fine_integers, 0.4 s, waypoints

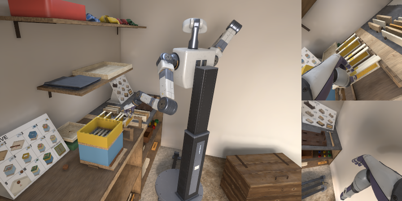R 412 -470 462, 0 0 -100, 100 0 0, 96, tips 15 -12 123, 21 106 124, 4 106 125, -13 107 122, -28 104 102. L 245 415 166, 0 0 -100, -71 -70 0, 2, tips 15 -35 125, 16 -59 126, 6 -44 65, -10 -41 58, -22 -41 52. Base. Camera -990 971 835, 80 -49 -36, -50 -86 5
41222,-46968,46209,22209,22211,6,9600,1495,-1205,12306,2111,10565,12424,395,10633,12532,-1254,10669,12163,-2813,10436,10223,24519,41495,16601,-28977,12115,10,197,1521,-3457,12451,1558,-5905,12595,642,-4402,6537,-1017,-4082,5796,-2152,-4067,5242,0,0,0

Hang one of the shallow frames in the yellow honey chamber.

41217,-46944,46211,22207,22210,4,9600,1492,-1200,12307,2112,10562,12425,393,10631,12533,-1256,10666,12164,-2814,10434,10224,24617,44364,21415,-28995,12127,41,0,1602,-4233,12178,1668,-5075,12351,642,-4502,6437,-1017,-4282,5696,-2152,-4167,5242,31,-33,-6
